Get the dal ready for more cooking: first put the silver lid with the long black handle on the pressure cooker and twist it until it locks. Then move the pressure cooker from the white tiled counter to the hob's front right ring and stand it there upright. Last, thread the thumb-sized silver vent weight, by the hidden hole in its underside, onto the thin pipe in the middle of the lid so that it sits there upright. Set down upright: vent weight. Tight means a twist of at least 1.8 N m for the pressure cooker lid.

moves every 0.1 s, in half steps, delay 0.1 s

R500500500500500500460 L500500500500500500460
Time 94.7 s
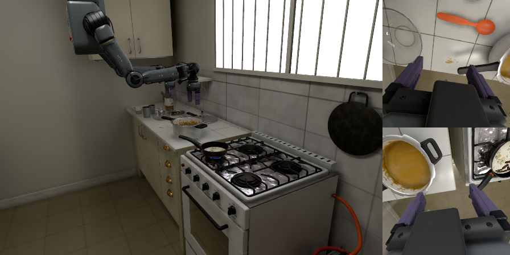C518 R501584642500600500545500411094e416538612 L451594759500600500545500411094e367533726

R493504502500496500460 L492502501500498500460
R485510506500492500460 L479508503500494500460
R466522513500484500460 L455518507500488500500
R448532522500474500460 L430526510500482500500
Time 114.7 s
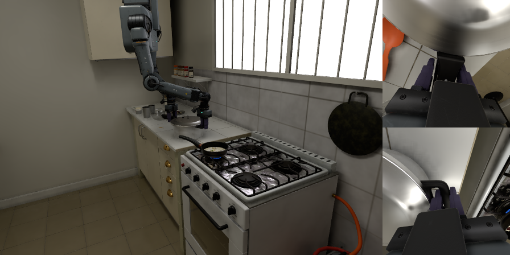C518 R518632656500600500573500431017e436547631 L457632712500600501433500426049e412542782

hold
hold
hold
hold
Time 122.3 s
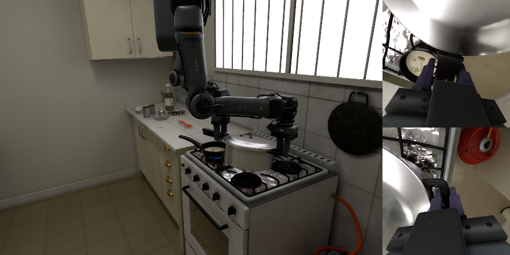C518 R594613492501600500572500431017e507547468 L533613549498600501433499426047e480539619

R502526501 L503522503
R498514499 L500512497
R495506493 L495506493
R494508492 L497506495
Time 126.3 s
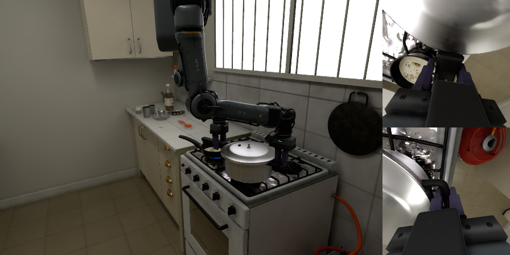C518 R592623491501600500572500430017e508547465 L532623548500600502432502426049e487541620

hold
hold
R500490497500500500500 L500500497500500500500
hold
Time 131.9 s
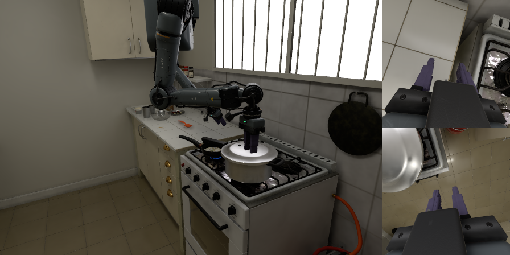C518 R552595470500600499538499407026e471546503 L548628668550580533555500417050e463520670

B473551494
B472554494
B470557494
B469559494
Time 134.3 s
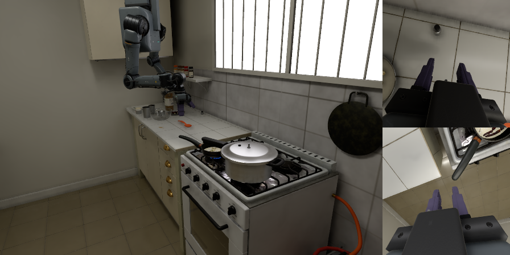C518 R480595614500600499528499404026e402546656 L497628811553580527546500411050e412520823

B490519498
B492514498
B495509499
hold
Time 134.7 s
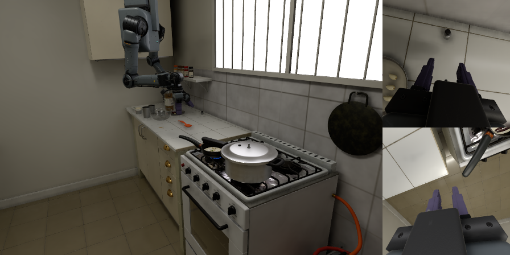C518 R477595621500600499527499404026e398546665 L495628819553580527545500411050e410520833

hold
hold
hold
hold
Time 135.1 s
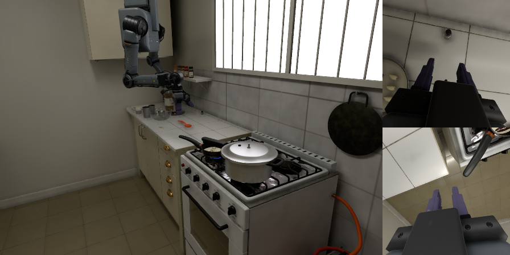C518 R477595622500600499527499404026e398546666 L495628819553580527545500411050e410520833

hold
L511506506
L524514512
L543526523
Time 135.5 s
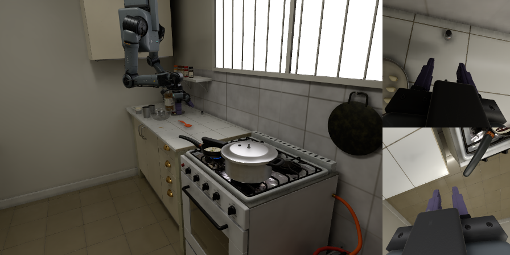C518 R477595622500600499527499404026e398546666 L496629820553580527545500411050e410521833

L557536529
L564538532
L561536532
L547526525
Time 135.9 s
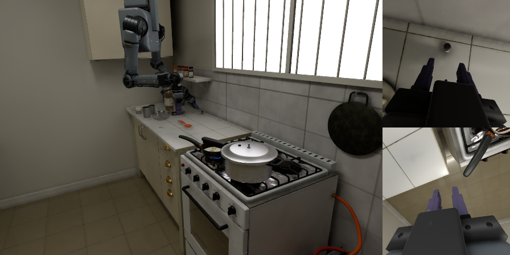C518 R477595622500600499527499404026e398546666 L510638828553580527545500411050e421528828

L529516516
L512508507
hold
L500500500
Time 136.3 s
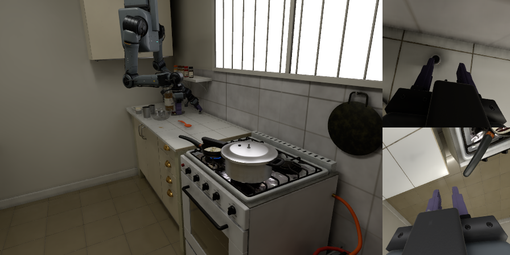C518 R477595622500600499527499404026e398546666 L514640830553580527545500411050e424530826

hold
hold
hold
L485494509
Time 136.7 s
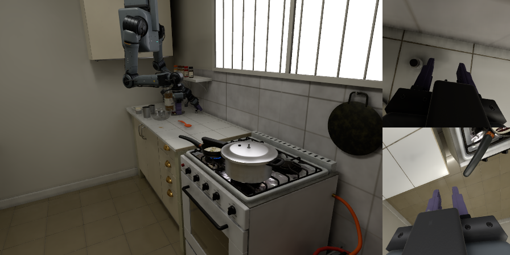C518 R477595622500600499527499404026e398546666 L514640830553580527545500411050e424530826

L469490521501498498500
L453496544
L449506556e480474525
L463516555
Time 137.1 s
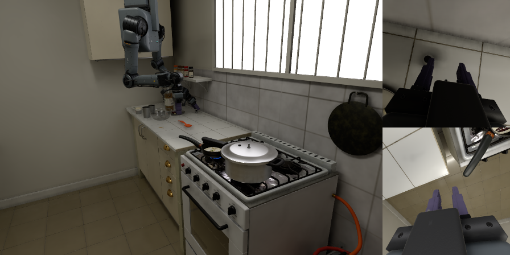C518 R477595622500600499527499404026e398546666 L505639838553580528546500411050e419526831

L483524540
L505528522
L515530513
L516526508
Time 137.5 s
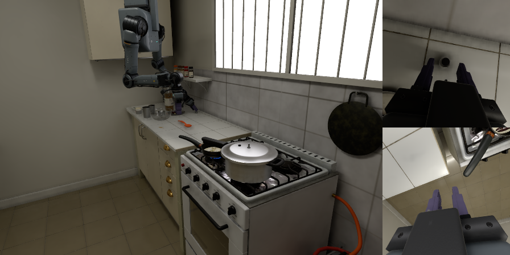C518 R477595622500600499527499404026e398546666 L505645845554580528546500411050e423528828

L513520506
L509514505
L506510502
hold
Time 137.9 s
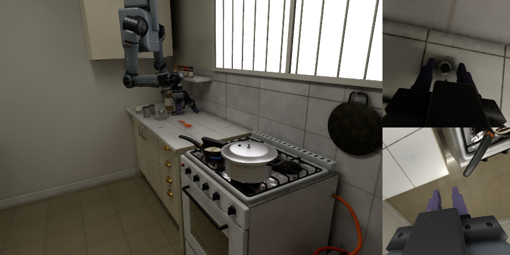C518 R477595622500600499527499404026e398546666 L507649845554580528546500411050e426530826

hold
L499500502500500500460
L500500500500500500460
L500500500500500500460
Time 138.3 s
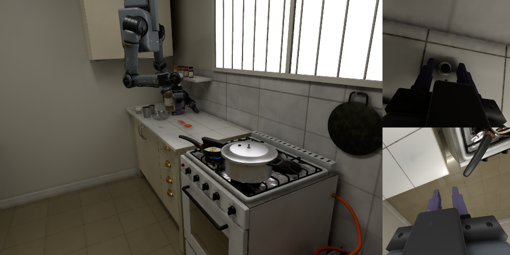C518 R477595622500600499527499404026e398546666 L507649846554580528546500411050e426531825

L500500500500500500460
L500500500500500500467
hold
hold
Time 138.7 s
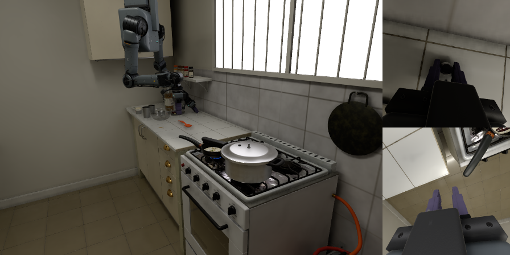C518 R477595622500600499527499404026e398546666 L507649846554580528546500411027e426531825

hold
L498490499
L494480498
L482468493
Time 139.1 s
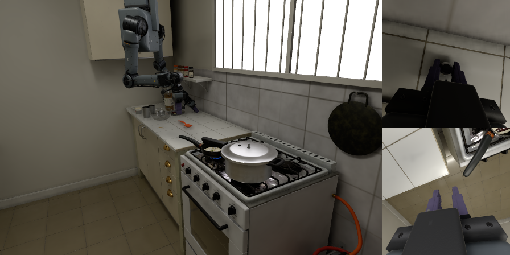C518 R477595622500600499527499404026e398546666 L507648845553580528546500411027e426530826

L467458483
L451452475
L436452468e446454534
L429456460
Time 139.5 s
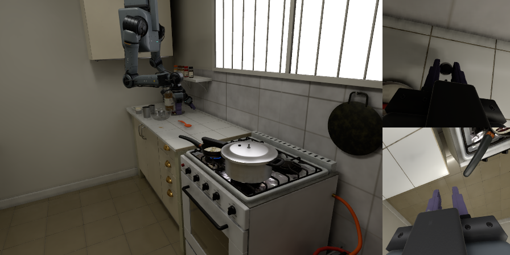C518 R477595622500600499527499404026e398546666 L498638841553580528546500411027e416523832

L434456454500502500500
L455452445500504500500
L478446438501506498500
L505442431501508498500
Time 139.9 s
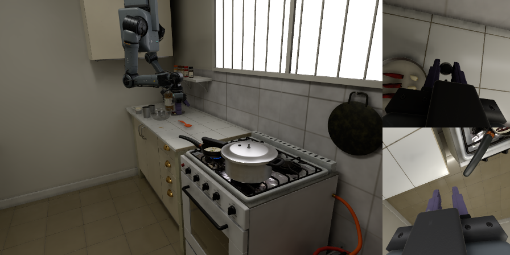C518 R477595622500600499527499404026e398546666 L486627830554580526544500410027e406514837

L521440424500510500500e504488511
L529438423500510500500e510492510
L529438423500510500500
L528438422500512500500
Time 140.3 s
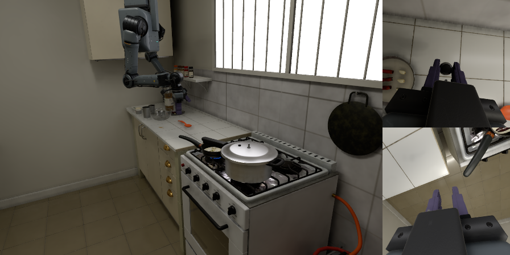C518 R477595622500600499527499404026e398546666 L490613813556580523538500407027e405511840

L529438423500512500500
L530442429500510500500
L525448435500508500500
L517462454498506499500
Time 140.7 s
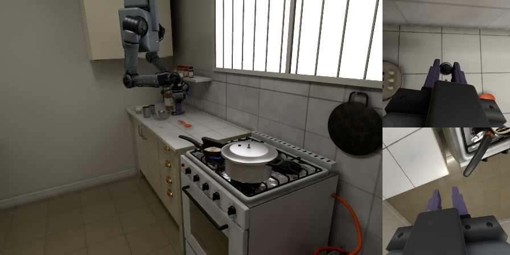C518 R477595622500600499527499404026e398546666 L496600797557580518530500405027e407513838

L510478472498504499500
L506490487
hold
hold
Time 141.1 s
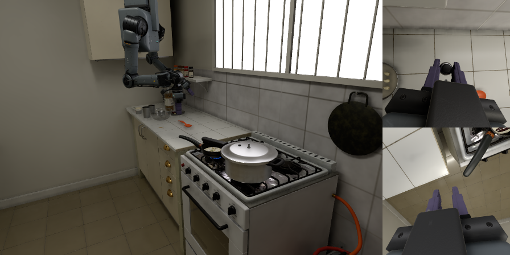C518 R477595622500600499527499404026e398546666 L499596791558580516527500404027e408516836

hold
B500499500
B502496499
B504491498
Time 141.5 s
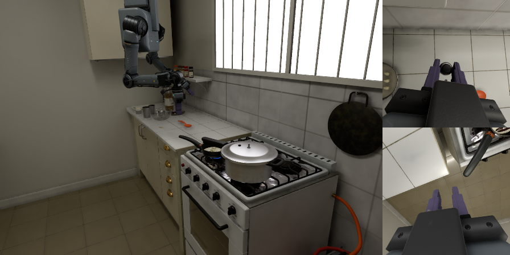C518 R477595622500600499527499404026e398546666 L498596791558580516527500404027e408516836

B507487497
B509483496
B511479495
B513475495
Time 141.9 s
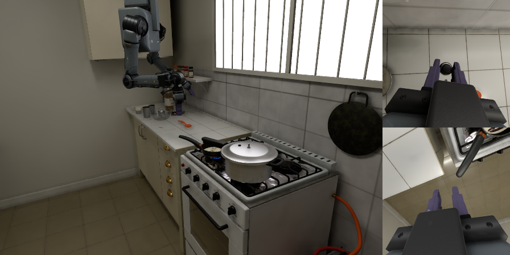C518 R478595614500600499526499403026e399546661 L502596783558580516526500404027e411516831

B515471494
B517467493
B519464492
B521461491
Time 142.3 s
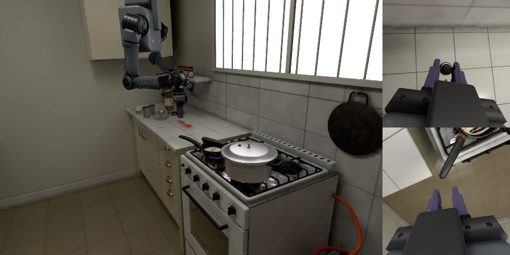C518 R481595596500600499524499403026e404546643 L509596764558580514524500403027e420516813

B522457490
B524454489
B525451489
B527448489
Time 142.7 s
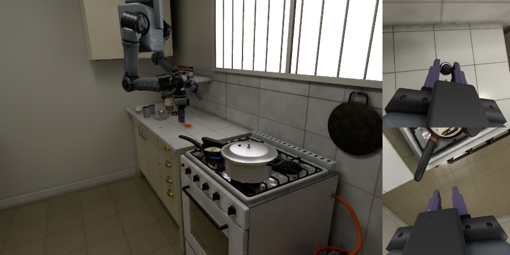C518 R484595575500600499521499402026e407546627 L516596743559580512521500402027e427516797

B528445488
B529443487
B530442487
B531440486
